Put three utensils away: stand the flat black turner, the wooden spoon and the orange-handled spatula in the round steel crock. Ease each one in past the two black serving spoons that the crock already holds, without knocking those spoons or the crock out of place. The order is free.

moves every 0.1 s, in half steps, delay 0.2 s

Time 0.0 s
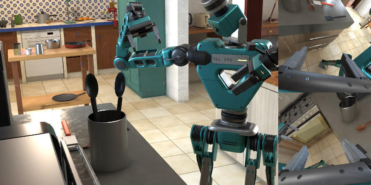C516 R507565629522560423404528495094e479594707 L582596577430565530520478595094e678606558

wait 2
R500502500
R499504498
R497506497502498499500
R495506496
R493508494503498497500e498506493
R494512492503498497500e497508489
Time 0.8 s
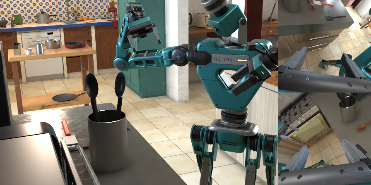C516 R507566628522561424404529495094e479595707 L582596577430565530520478595094e678606558

R494514492505498497500e496508491
R492516491505498497500e499506496
R491516489505496497500e497508489
R491520487505496497500e496512484
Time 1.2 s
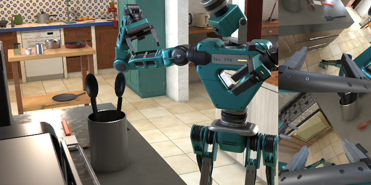C516 R505568627525563426405531494094e479596705 L582596577430565530520478595094e678606558

R494522486507496496500e496512491
R494526484507494496500e498506487
R495526482507492496500e496510484
R495530482509492496500e495508480
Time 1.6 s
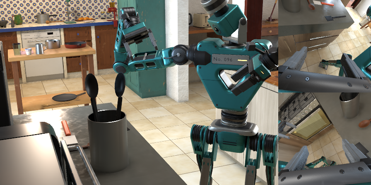C516 R504573624529565430406534493094e478598703 L582596577430565530520478595094e678606558

R497532480511492497500e494510477
R498532479509490498500e495508476
R500536477511490499500e495508476
R503538476513490498500e494508477
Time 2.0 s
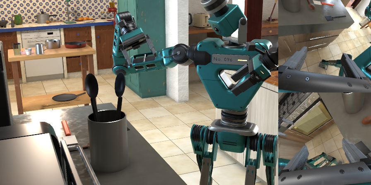C516 R503579620535569437408537489094e477600698 L582596577430565530520478595094e678606558

R505538476513488500500e495506476
R507540475513486500500e494506469
R509542476512484501500e494506469
R511544476514484502500e494502469
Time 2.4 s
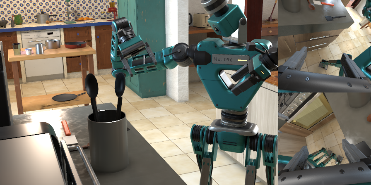C516 R503588615541574447409539485094e476602693 L582596577430565530520478595094e678606558

R513544477516484503500e494498465
R515546477515484505500e495496467
R516546480517484507500e495494467
R514546481516482509500e495492467
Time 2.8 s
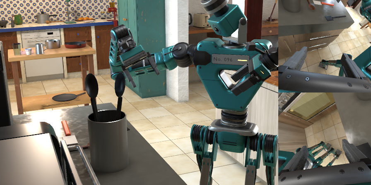C516 R506597609546580461411540478094e474602686 L582596577430565530520478595094e678606558

R513546483518482509500e495492467
R512548487518482509500e496484463
R511546491519482512500e496482465
R506546493519484514500e497482466
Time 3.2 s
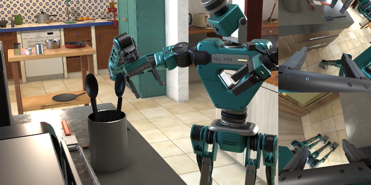C516 R509608605545587478412538471094e473601678 L582596577430565530520478595094e678606558

R503544497519484514500e499480468
R500544500520484516500e499476468
R495542503520484518500e498470470
R490538505520484518500e500472473
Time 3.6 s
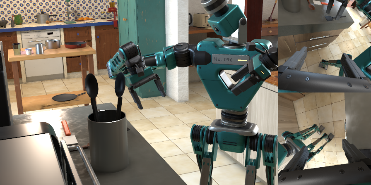C516 R511618603538593497413535465094e473597670 L582596577430565530520478595094e678606558

R483536508520486518500e502474473
R478534510522488519500e500468477
R475530514521488521500e500466477
R471524514519488520500e502468480
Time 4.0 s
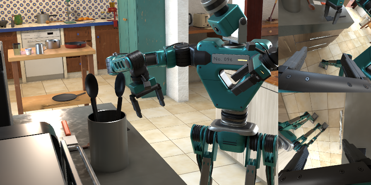C516 R508627604524596516413528459094e473590664 L582596577430565530520478595094e678606558

R466520517519490520500e503468482 Le501496502
R463518520519492522500e505464485
R459514519519494522500e503470488
R456508521517496520500e506468487
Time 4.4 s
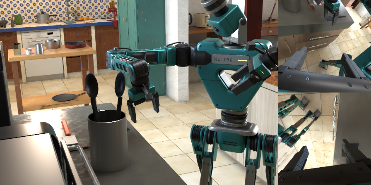C516 R502632608507594532413521455094e473583659 L582595577430565530520478595094e678606558

R458504523517496520500e504470493
R458500523517496520500e507470492
R456498521516498517500e506470493
R458494521514498517500e506474495
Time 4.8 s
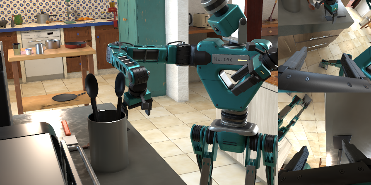C516 R492635612491589545412514454094e474576657 L582596577430565530520478595094e678606558

R460490522514500517500e505474497
R462490522513500514500e505478497
R465490521511500514500e504478499
R467490520511500514500e505480497
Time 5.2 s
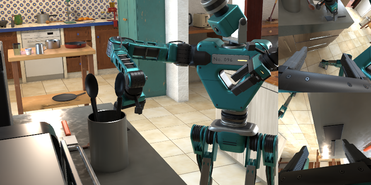C516 R483633617479581555411507455094e475570656 L582596577430565530520478595094e677606558

R472490517509502511500e505484497
R475490514508502509500e504486499
R480490513507500506500e504486499
R484492512505500506500e504488499
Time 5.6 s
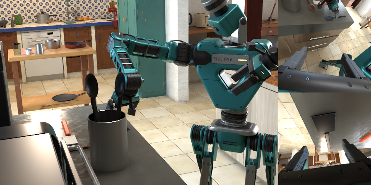C516 R476631622472574561410503456094e476566656 L582596577430565530520478595094e678606558

R489494509505500506500e502492499
R493496504e501498498
R496498501e501498498
hold
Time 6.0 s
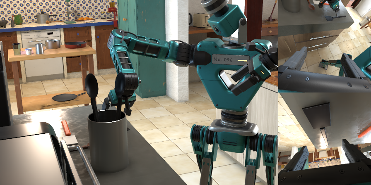C516 R472629624469570564410500456094e477563656 L582596577430565530520478595094e678606558

hold
R498510508500502500460
R494522515500502500460
R491534516500500500460
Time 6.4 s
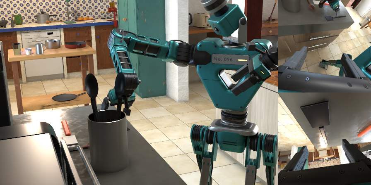C516 R471629624469570565410500456094e477563656 L582596577430565530520478595094e678606558

R494542515500500500460
R494544513500500500465
R494544513
R495536511
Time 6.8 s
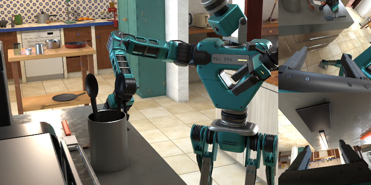C516 R470636628469569565410500457074e476566657 L582596577430565530520478595094e678606558

R496528507
R497520503
R499514504
R499510502
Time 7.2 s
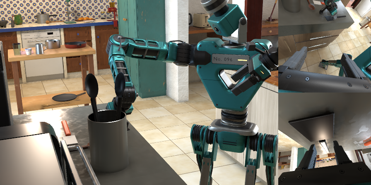C516 R469644630469569565410500457048e475570657 L582596577430565530520478595094e678606558

R499508502500500500500
R499510502500500500460
R499510502500500500460
R499510502498500499460
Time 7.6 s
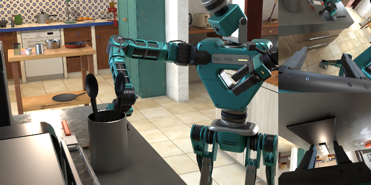C516 R469646630469569565410500457048e475570657 L582596577430565530520478595094e678606558

R497510503498500499460
hold
hold
hold
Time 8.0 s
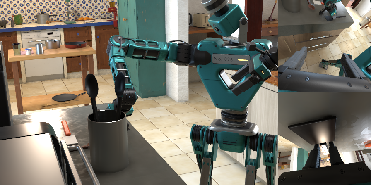C516 R469646630469569565410500457023e475570657 L582596577430565530520478595094e678606558

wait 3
R498496501
R499480496
R503454482495502503500
R507436469488506505500
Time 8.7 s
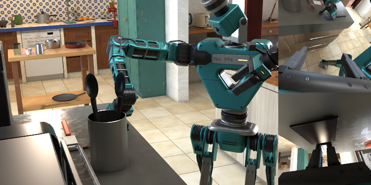C516 R469645630469569565410500457017e475570657 L582596577430565530520478595094e678606558

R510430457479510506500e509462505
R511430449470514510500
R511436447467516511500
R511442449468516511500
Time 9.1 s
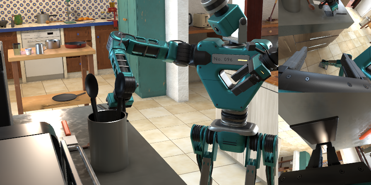C516 R470633624469574559408493461017e476564658 L582596577430565530520478595094e678606558

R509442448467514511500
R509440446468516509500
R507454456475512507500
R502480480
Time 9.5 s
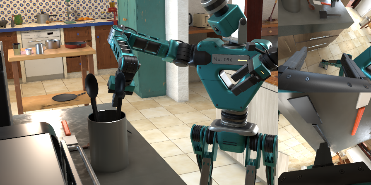C516 R472619612468585543406477476000e478558660 L582596577430565530520478595094e678606558

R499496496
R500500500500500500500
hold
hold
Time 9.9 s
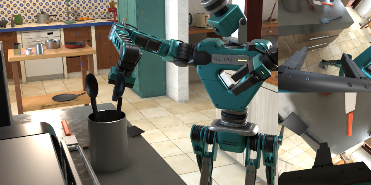C516 R473613606468588535405472484000e479556659 L582596577430565530520478595094e678606558

R505512504504494501500
R512526510508486502500
R517536513513478504500
R518542516520474502540
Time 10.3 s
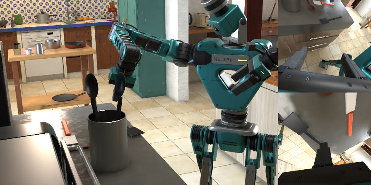C516 R474614607467588535406471482000e479556659 L582596577430565530520478595094e678606558

R523542513525474499540
R524536511530478496540
R524524509531484493540
R526516505532488491540
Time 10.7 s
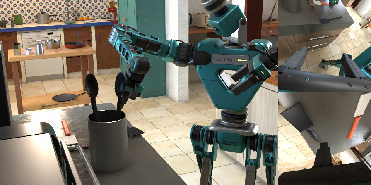C516 R478622610459582540411474461000e479558655 L582596577430565530520478595094e678606558

R520510502530492490532
R514506502526496491500
R510508503519500493500
R507510504512502495500
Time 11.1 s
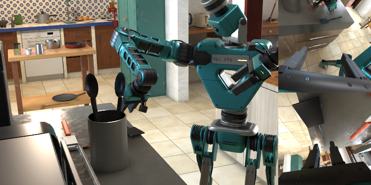C516 R483627611459573555415491448034e482560645 L582596577430565530520478595094e678606558

R503508503505500497500
hold
R500500500500500500500
hold
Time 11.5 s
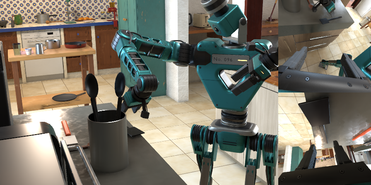C516 R485628612462568562415500448048e483562642 L582596577430565530520478595094e678606558

R500502500
R496512505
R492522512
R492534514
R492540514e496512501
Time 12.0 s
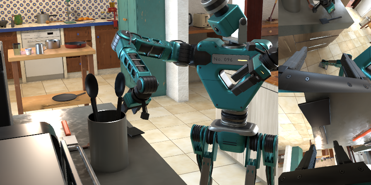C516 R484630612462568562415500448048e483563642 L582596577430565530520478595094e678606558

R492544512
R493544510
R493538508
R496530507
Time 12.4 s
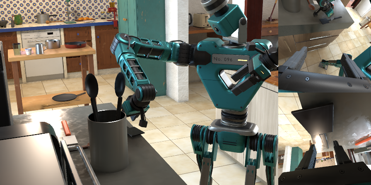C516 R482639615462568562415500448048e482566642 L582596577430565530520478595094e678606558

R498520506
R499514504
R499510502
hold
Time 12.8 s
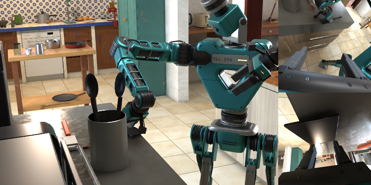C516 R482645617462568562415500448048e481569642 L582596577430565530520478595094e678606558

R500506500500500500460
R498506499500500500460
R498506499500500500460
R498506501500500500462
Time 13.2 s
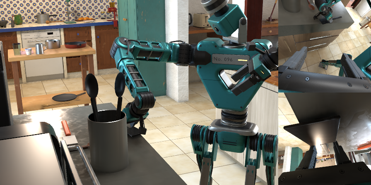C516 R482646617462568562415500448042e481570642 L582596577430565530520478595094e678606558

hold
hold
hold
hold
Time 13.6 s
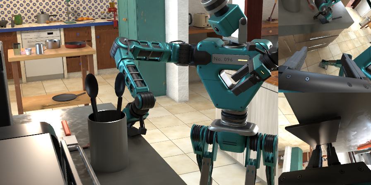C516 R482646617462568563415500448017e481570641 L582596577430565530520478595094e678606558

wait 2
R498492499
R499476498498500499500
R501452490492502500500
R502436480487504502500
R500430471478508504500
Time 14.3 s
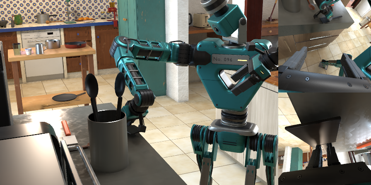C516 R481642616462569561415500448017e481569643 L582596577430565530520478595094e678606558

R500430465471510506500
R500430465467512505500e503462526
R501432463467512505500e505462526
R499434460467514505500
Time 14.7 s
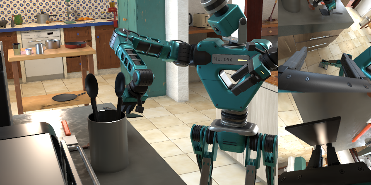C516 R482627610463579550412487455017e480561648 L582596577430565530520478595094e678606558

R498432458467514505500
R496430455467514505500
R496430455467514505500
R495430453468516503500
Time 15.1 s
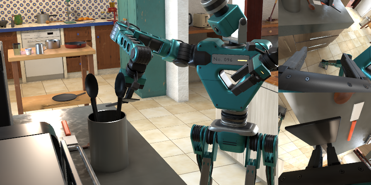C516 R481611600465588532408474469017e481554653 L582596577430565530520478595094e678606558

R495430453468516503500
R495430453470516504500
R494430450470516504500
R492430450468518503500e518474495
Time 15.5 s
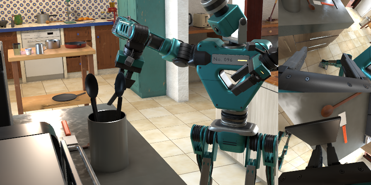C516 R480596590465593514406467488017e483550654 L582596577430565530520478595094e678606558

R491432452468518503500e519474493
R491434452468518501500e517478491
R491438452470520502500
R489442453470520502500
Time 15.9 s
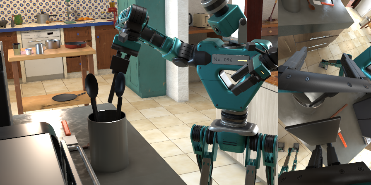C516 R479580579464593496407465510017e487544653 L582596577430565530520478595094e678606558

R489444453468520501500
R491448454469520499500
R488452455471520500500
R488456457471520500500
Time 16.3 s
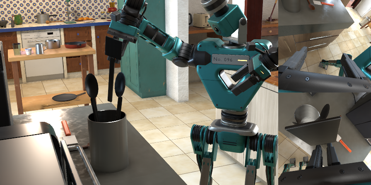C516 R476567568462590480410470532017e491541650 L582596577430565530520478595094e678606558

R487458459471522498500
R487464461471522498500
R487470461471522498500
R488474463471522498500
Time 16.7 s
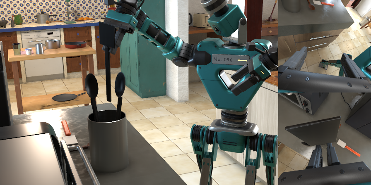C516 R474557559459585467417480552017e494539646 L582596577430565530520478595094e678606558

R487476465472522496500
R487482465472522496500
R487488467472522496500
R488496469474518497500
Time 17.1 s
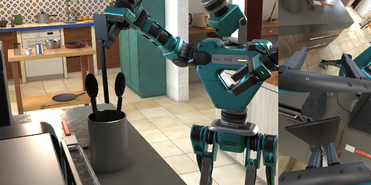C516 R471552551455578457427496568017e497539642 L582596577430565530520478595094e678606558

R488502469480516496500
R488510469487512496500
R491514474492506500500
R494510486496502501500
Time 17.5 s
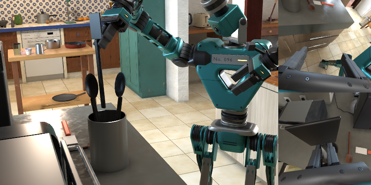C516 R468551544451572450437511577017e497540640 L582596577430565530520478595094e678606558

hold
hold
hold
R499516498502500499500
R500534494505500497500
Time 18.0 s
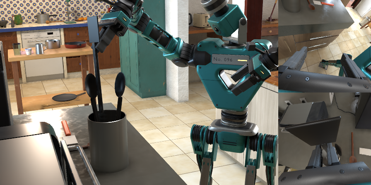C516 R467553541450570449439513578017e498541637 L582596577430565530520478595094e678606558

R500554487507498498500
R498568485507498496500
R494574484509500496500
R492572483509500496500
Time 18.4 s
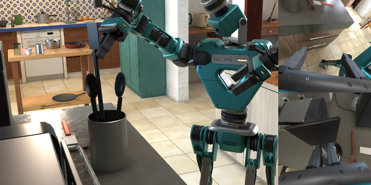C516 R467560539451572451439511578017e497544636 L582596577430565530520478595094e678606558

R493572481510498495500
R493572481510498495500
R492572479512498495500
R492568479512500495500
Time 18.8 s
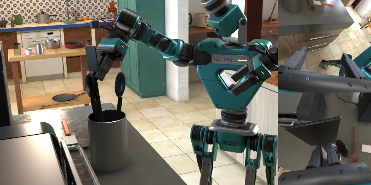C516 R465576535454577456438508578017e496550631 L582596577430565530520478595094e678606558

R493558481510500495500
R494548486507500496500
R495536488505500497500
R496526491504498499500
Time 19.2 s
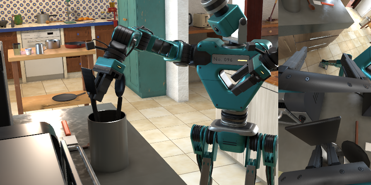C516 R463591531458583463438503579017e499558623 L582596577430565530520478595094e678606558

R497514495
R499506498502500501500
R500502500
hold
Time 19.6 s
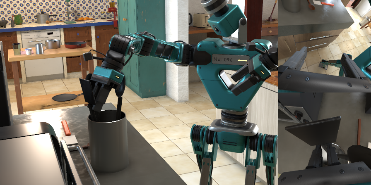C516 R462598529459585466438502578017e502562619 L582596577430565530520478595094e678606558

hold
hold
hold
R500500500500500500510
R500500500500500500508
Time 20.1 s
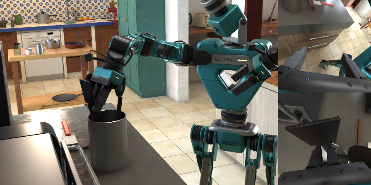C516 R462598529459585466438501578017e502562618 L582596577430565530520478595094e678606558

hold
hold
R500498500
R504486501
